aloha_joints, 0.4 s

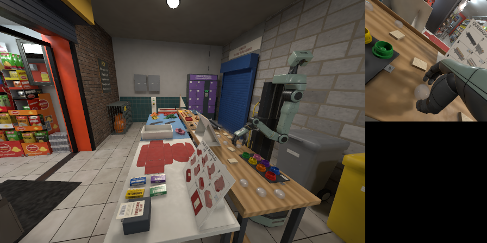R joints 96 -5 131 2 -89 -3, 61 -425 30, 0 0 -100, -5 -100 0, 58, tips 20 17 149, 31 95 150, 8 94 150, -13 48 80. Torso joints 664. Base. Camera 1046 -1124 565, -95 14 -28, 14 99 2
[1.677, -0.083, 2.281, 0.035, -1.554, -0.045, 0.50, 0.020, 0.017, 0.149, 0.031, 0.095, 0.150, 0.008, 0.094, 0.150, -0.013, 0.048, 0.080, 0.664, 0.000, 0.000, 0.000]

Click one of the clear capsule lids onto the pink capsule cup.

[1.678, -0.095, 2.265, 0.035, -1.525, -0.047, 0.46, 0.020, 0.021, 0.149, 0.031, 0.091, 0.150, 0.008, 0.091, 0.150, -0.013, 0.048, 0.080, 0.664, 0.000, 0.000, 0.000]
